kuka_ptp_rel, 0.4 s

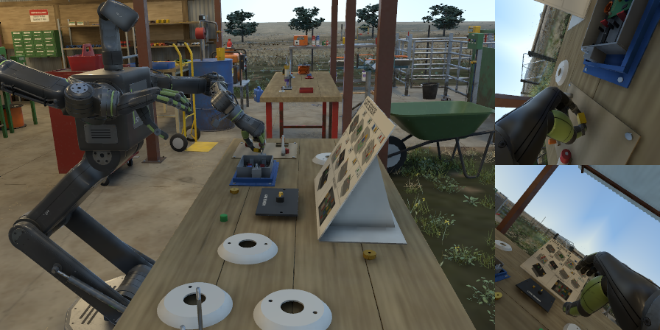R joints 56 140 -67 135 -136 -20 -120, 330 -400 245, 67 19 -71, 69 18 70, 70, tips 15 5 125, 21 89 126, 4 89 125, -12 90 122, -27 91 108. L joints 83 49 -93 125 37 -82 51, 470 185 24, 16 38 -91, -92 38 -1, 8, tips 15 -30 124, 15 -62 125, 7 -44 63, -10 -42 56, -22 -41 51. Torso joints 307. Base. Camera 636 -1460 460, -12 95 -29, 99 12 -3

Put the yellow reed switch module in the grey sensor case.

R: GRIP(69.2)
L: PTP_REL {A1 -2.03, A2 7.54, A3 5.35, A4 -3.49, A5 13.22, A6 14.67, A7 -3.90}
L: GRIP(0.0)
